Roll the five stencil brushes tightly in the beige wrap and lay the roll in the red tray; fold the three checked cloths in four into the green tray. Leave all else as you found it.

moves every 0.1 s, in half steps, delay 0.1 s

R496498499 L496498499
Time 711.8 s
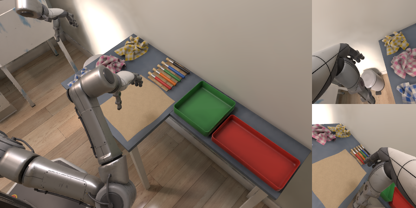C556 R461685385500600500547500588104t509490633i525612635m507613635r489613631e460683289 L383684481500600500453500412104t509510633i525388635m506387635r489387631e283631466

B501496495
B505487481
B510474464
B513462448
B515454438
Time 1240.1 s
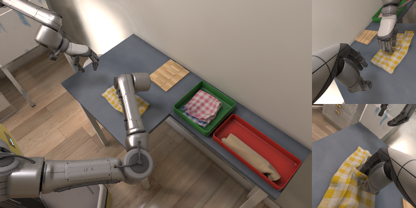C556 R449739418497600501426497567020t516536633i525571635m506573635r489572632e471695316 L407709443502600493405500469040t514477635i525421635m506421635r489420631e310625476

Rt499498501i500499500m501500500r500496500
Rt500504499i499496499m500499499r500495500
R500508496t500505499i499496499m500498499r500495500
R499506497t500508498i499494498m500497499
Rt500508498i500495499
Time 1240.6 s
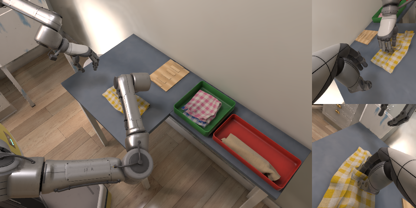C556 R449739418497600501426497567016t517538632i524568635m506571634r489568632e471695316 L407709443502600493405500469040t514477635i525421635m506421635r489420631e310625476

R499506497t500507498i500496499m500498500
Rt500506498r500499500
R499506497t500505499i500496499
Rt500505499m500498500
Rt500506499r500499500
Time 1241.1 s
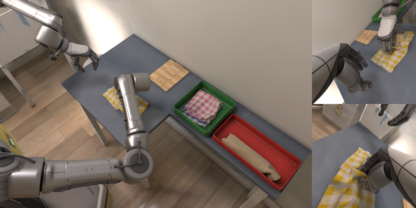C556 R449740418497600501426497567010t517542632i525565634m507569634r489567632e471695316 L407709443502600493405500469040t514477635i525421635m506421635r489420631e310625476

Rt500506498i499496499
R499508497t500506498m500498500r500498500
Rt500506498
Rt500506498i500496499
Rt500505498
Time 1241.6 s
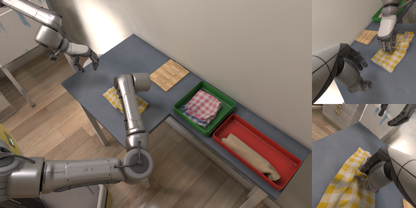C556 R449739418497600501426497567008t517542632i524564634m507568634r489565632e471695316 L407709443502600493405500469040t514477635i525421635m506421635r489420631e310625476

Rt500505498
Rt500506498
Rt500506499
Rt500506499
Rt500506498m500498500
Rt500506498i499496499m500497500
Rt500506498i499495499
R500506496t500506498
Rt500506498r500499500
Rt500507498
Rt500507498
Rt500507498
Rt500507498r500499499
Rt500507498
Rt500507498
R499498497500500500500t500508498i499495499m500497500
R499502497t501514495i499491498m500495499
R501506498t501516494i499490497m500494498r500499500
R499504497498500499500t501513495i499491497m499495499r500498500
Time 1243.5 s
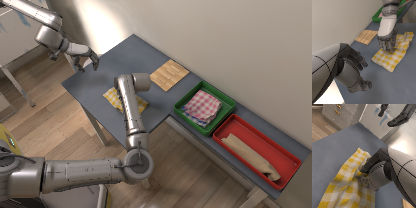C556 R449739418497600501426496567002t518546631i524562634m507566634r489563631e471695316 L407709443502600493405500469040t514477635i525421635m506421635r489420631e310625476

Rt500513495
R501500498t501513495r500498500
R501496498t501513495i499490497m500496499
R501492498t501514494m500495498
R499488497t501514494i499489496r500499500
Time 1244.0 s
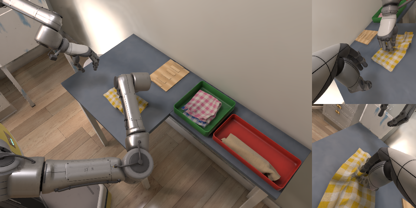C556 R449738418497600500426497567000t518547632i524563635m506564634r489561631e471694316 L407709443502600493405500469040t514477635i525421635m506421635r489420631e310625476

R499484497t501514494i499489496
R499478497t501514494m500496499r500499500
R499474497t501514494
R499474497t501514494
R501474498t501514494r500499500
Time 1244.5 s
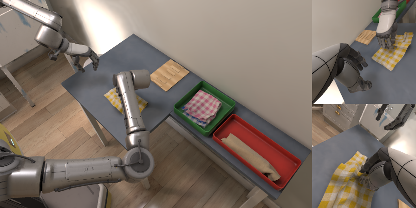C556 R449733418497600500426497567000t518547632i525562635m506563634r489560631e472692316 L407709443502600493405500469040t514477635i525421635m506421635r489420631e310625476

R501472498t501514494i498489496
R501472498t501514494
R499472497t501514494
R499472497t501515494m500496498
R499472497t501515494
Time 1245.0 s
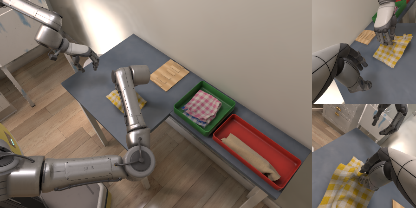C556 R449727418497600501426497567000t518547632i524562635m506563634r489559631e473689316 L407709443502600493405500469040t514477635i525421635m506421635r489420631e310625476

R499476497t501515494i499488496
R499482497t501515494
R501488498t501515494m500495499
Rt501515493r500499500
Rt501515493
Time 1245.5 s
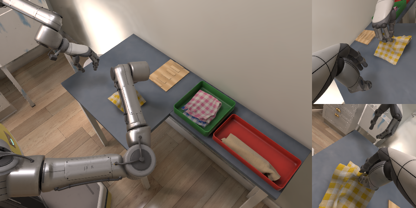C556 R449723418497600501426497567000t518547632i525562635m506563635r489559631e474687317 L407709443502600493405500469040t514477635i525421635m506421635r489420631e310625476

Rt501516493i497487495
Rt501516493
Rt501516493
R499494497500502500500t501516493
R499486497t501516493
R501474498500502500500t501516493
R503464497500504500500t501516493
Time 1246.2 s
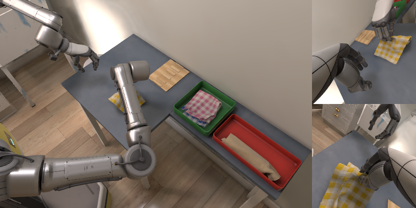C556 R449721418497600500427497568000t518547632i524562635m506563635r489558631e474685316 L407709443502600493405500469040t514477635i525421635m506421635r489420631e310625476

R506456496500504500500t501516493
R506454496500504500500t501516493
R503454497500506500500t501516493
R506456496500508500500t501516493
R512458492500510500500t501516493
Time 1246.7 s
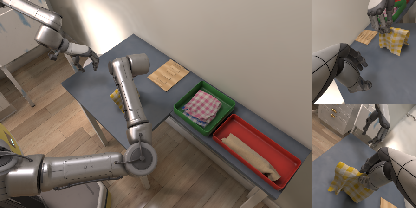C556 R451710417497600501430497572000t518547632i524562635m506563635r489558631e476680316 L407709443502600493405500469040t514477635i525421635m506421635r489420631e310625476

R518466485500516500500t501516493
R524478477500522500500t501516493
R530486471500528500500t501516493
R535490468500532500500t501516493
R538492467500534500500t501516493
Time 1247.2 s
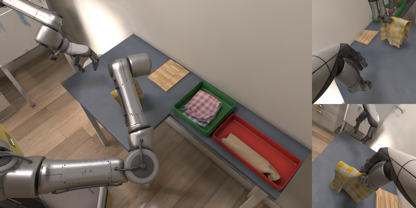C556 R459704411497600501449497586000t518547632i524562635m506563635r489558631e478677307 L407709443502600493405500469040t514477635i525421635m506421635r489420631e310625476

R539494465500534500500t501516493
R536494466500534500500t501516493
R536494466500534500500t501516493
R536492466500534500500t501516493e500492453
R538492467500536500500t501516493m500495497e500490455
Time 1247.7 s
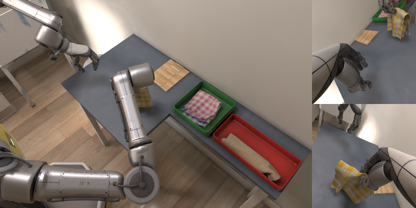C556 R469703402497600502478497597000t518547632i524562635m506563635r489558631e478675293 L407709443502600493405500469040t514477635i525421635m506421635r489420631e310625476

R538492467500536500500t501516493e499488457
R536494466500534500500t501516493
R536494466500534500500t501516493
R535494468500534500500t501516493
R535492468500534500500t501516493
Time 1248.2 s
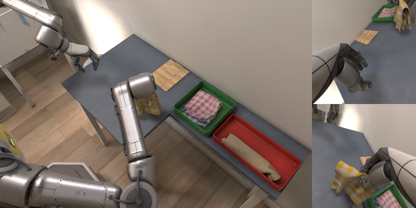C556 R478701395497600503506497600000t518547632i524562635m507563634r489558631e477673282 L407709443502600493405500469040t514477635i525421635m506421635r489420631e310625476

R538492467500534500500t501516493
R538492467499534497500t501516493
R540496468499532497500t501516493
R543498469500530500500t501516493
R546500468500530500500t501516493
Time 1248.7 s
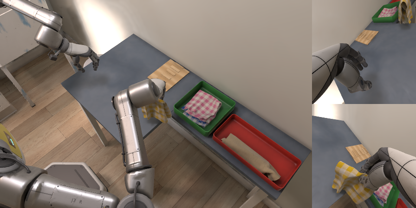C556 R489700387498600504535497594000t518547632i524562635m507563634r489558631e476671274 L407709443502600493405500469040t514477635i525421635m506421635r489420631e310625476

R548500469500528500500t501516493
R547500471498528499500t501516493
R550500469498528499500t501516493
R550500469501528498500t501516493
R548500469501526498500t501516493
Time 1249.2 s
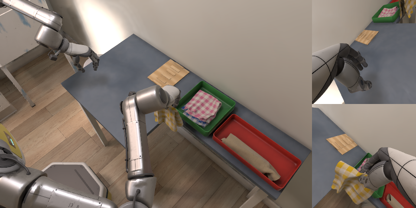C556 R502701379499600504558497582000t518547632i524562635m507563634r489558631e475670269 L407709443502600493405500469040t514477635i525421635m506421635r489420631e310625476

R545500472501526498500t501516493
R544500474498524499500t501516493
R533500480498518499500t501516493
R522498487498512499500t501516493
R509498493501506498500t501516493
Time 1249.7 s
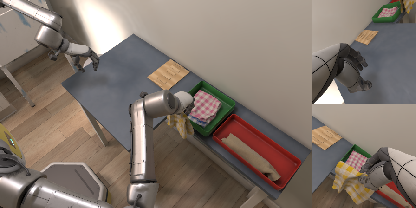C556 R513702373500600503572498570000t518547632i524562635m507563634r489558631e474670268 L407709443502600493405500469040t514477635i525421635m506421635r489420631e310625476

Rt501516493
Rt501516493
Rt501516493
Rt501516493
Rt501516493
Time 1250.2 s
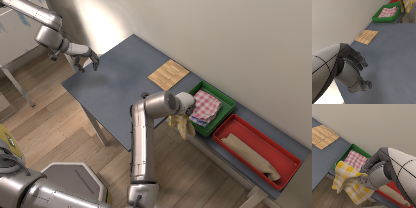C556 R513702372500600504572497569000t518547632i524562635m507563634r489558631e474670267 L407709443502600493405500469040t514477635i525421635m506421635r489420631e310625476

Rt501516493
Rt501516493
Rt501516493
Rt501516493
Rt501516493
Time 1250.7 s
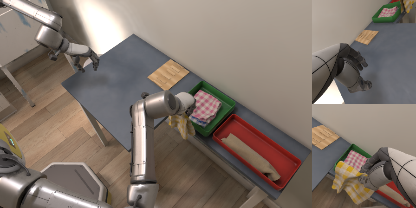C556 R513702372500600504572497569000t518547632i524562635m507563634r489558631e474670267 L407709443502600493405500469040t514477635i525421635m506421635r489420631e310625476

Rt501516493
Rt501516493
R496498500t501516493
Rt501516493
Rt501516493
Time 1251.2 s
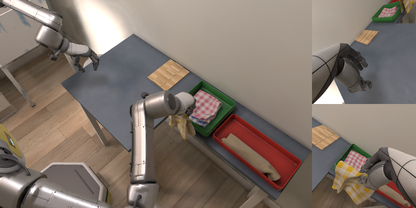C556 R513702373500600504572497569000t518547632i524562635m507563634r489558631e474670267 L407709443502600493405500469040t514477635i525421635m506421635r489420631e310625476

Rt501516493
Rt501516493
Rt501516493
Rt501516493
Rt501516493
Rt501516493
Rt501516493
R499498502t501516493
R504500506t501516493
R512504513t501516493
R521510523t501516493
R527514529499500502500t501516493
R531514531t501516493
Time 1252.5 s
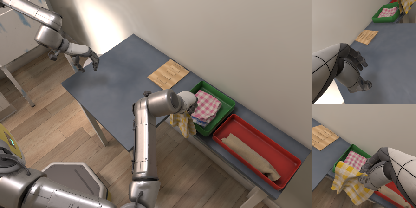C556 R517704377499600504572498569000t518547632i524562635m507563634r489558631e475673273 L407709443502600494405500469040t514477635i525421635m506421635r489420631e310625476

R531516533498500499500t501516493
R529518532498502499500t501516493
R527518529497502501500t501516493
R526522527497500501500t501516493
R526522527497500501500t501516493
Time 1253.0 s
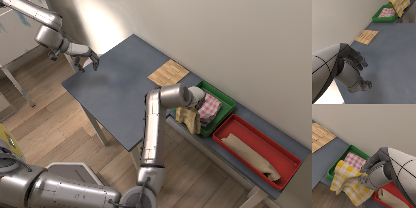C556 R525709384498600501572501569000t518547632i524562635m507563634r489558631e477676284 L407709443502600494405500469040t514477635i525421635m506421635r489420631e310625476

R526522527497500501500t501516493
R526520529497500501500t501516493
R526520529499500502500t501516493
R526518527499500502500t501516493
R525518524497500501500t501516493
